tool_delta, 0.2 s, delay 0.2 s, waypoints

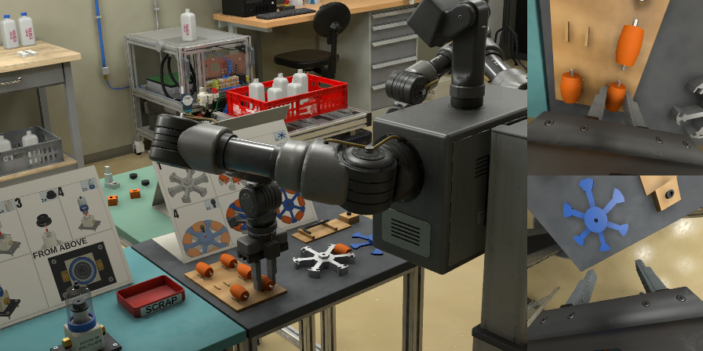R 330 745 1847, 0 100 0, -34 0 94, 70. L -38 832 1560, 0 100 0, 81 0 59, 29. Base. Camera 1697, -2 34 94, 100 5 0

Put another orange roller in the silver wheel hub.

R500500500 L498509469500500500493 B500500500
